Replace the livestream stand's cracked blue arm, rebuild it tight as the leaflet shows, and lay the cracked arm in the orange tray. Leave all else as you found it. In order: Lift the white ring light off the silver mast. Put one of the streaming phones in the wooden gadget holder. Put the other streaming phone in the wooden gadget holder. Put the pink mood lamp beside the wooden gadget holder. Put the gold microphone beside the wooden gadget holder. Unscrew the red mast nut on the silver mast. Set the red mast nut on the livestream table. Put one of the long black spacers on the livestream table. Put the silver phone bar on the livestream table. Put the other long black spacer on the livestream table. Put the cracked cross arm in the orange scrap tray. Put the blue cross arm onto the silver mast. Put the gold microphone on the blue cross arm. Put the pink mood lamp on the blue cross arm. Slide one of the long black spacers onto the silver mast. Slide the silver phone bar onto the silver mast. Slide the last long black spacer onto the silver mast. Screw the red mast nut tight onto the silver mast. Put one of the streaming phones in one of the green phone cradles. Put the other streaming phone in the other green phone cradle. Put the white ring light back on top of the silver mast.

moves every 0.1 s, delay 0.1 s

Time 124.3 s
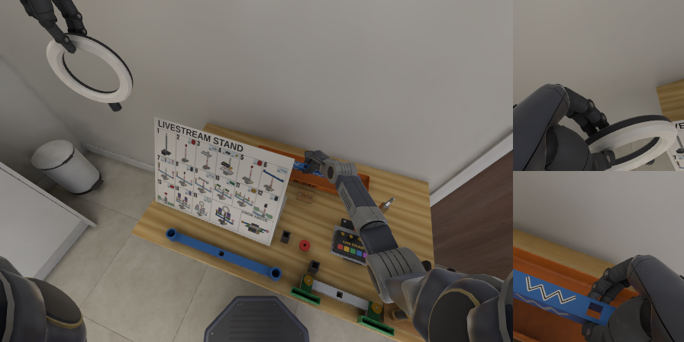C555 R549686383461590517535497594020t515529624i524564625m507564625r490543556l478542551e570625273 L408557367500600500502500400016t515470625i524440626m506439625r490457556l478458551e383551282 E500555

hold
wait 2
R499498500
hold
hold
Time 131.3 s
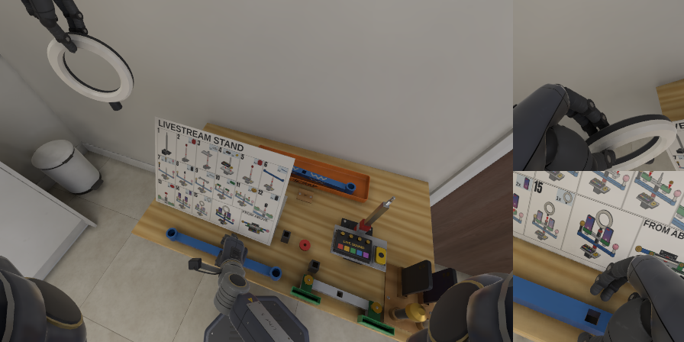C555 R471693303460591514533500594044t515517624i524576625m506577625r490540566l479539559e531623213 L408556368500600500502500400016t516470625i525440626m507439625r490457556l478458551e384551283 E500555

R500511499t500504500i500495500m500496500
R501507499i500495500m500496500
Rt500503500i500495500m500496500
Rt500503500i500495500
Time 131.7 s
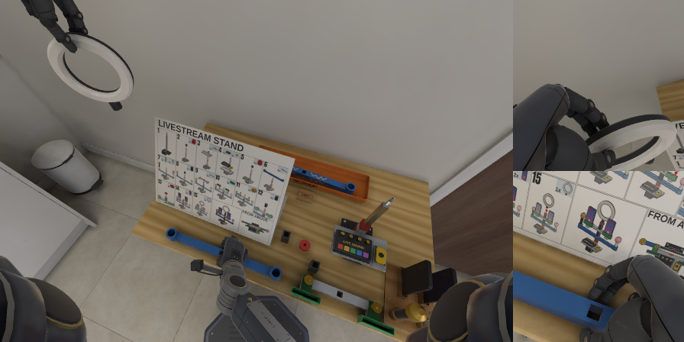C555 R471697303460590515533500594034t515522624i524570625m507572624r490540566l479539559e532624214 L408556368500600500502500400016t516470625i525440626m507439625r490457556l478458551e384551283 E500555

Rt500503500i500495500m499496501
Rt500504500i500495500
Rt500504500i500495500m499496500
Rt500499500i500495500m500495500
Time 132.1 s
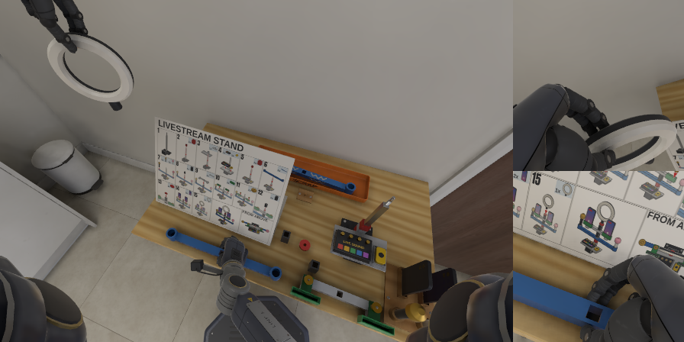C555 R471696303460590515533499594028t515525624i524564626m507571625r490540566l479539559e532624214 L408556368500600500502500400016t516470625i525440626m507439625r490457556l478458551e384551283 E500555

Ri499500500
Rm500495500
Rm499495500
hold
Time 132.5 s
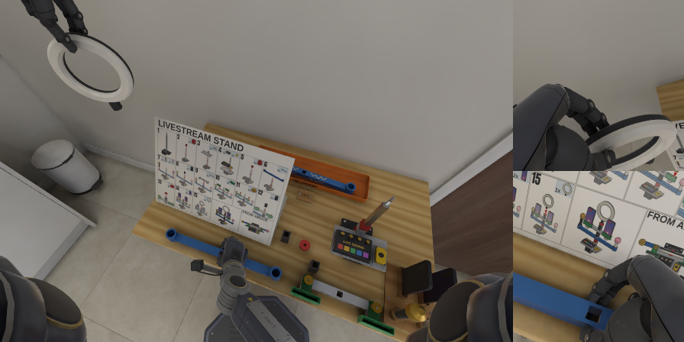C555 R471697303460590515533499594027t515523624i523563626m507567625r490540566l479539559e532624214 L408556368500600500502500400016t516470625i525440626m507439625r490457556l478458551e384551283 E500555

Rm499496500
Rm500496500
Rm500496500
Rm500496500
Rm499496501 Lt505471489i496518493
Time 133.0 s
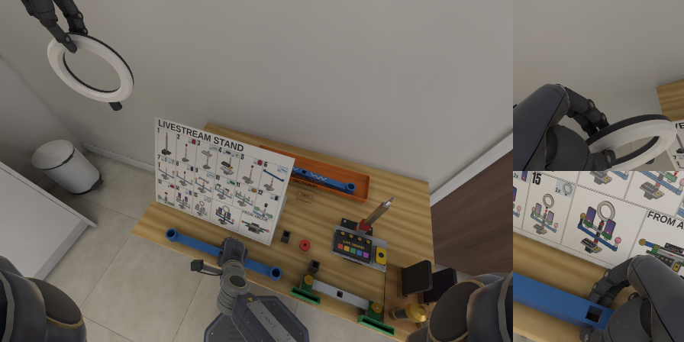C555 R471697303460590515533499594025t515523624i523564626m507564625r490540566l479539559e532624214 L408556368500600500502500400016t516470625i525440626m507439625r490457556l478458551e384551283 E500555

hold
Rt500503500i500498500m499499500
Rt501515497i499492498m499495498r500500498l500501499
Rt502526492i499487495m499489494r500500497l501500497
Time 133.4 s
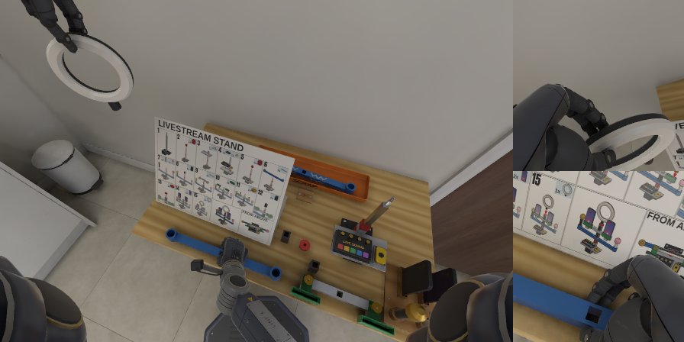C555 R471696303460590515533499594024t515524624i523563626m506563625r490540566l479539559e532624214 L408556368500600500502500400016t516470625i524439626m506439625r490457556l478458551e384551283 E500555

Rt503530489i498485494m499486493l501500497
R501502498i498485494r500500497l501500497
Rt503529489i497484494m499486494r500500497
Rr500500497l500500498
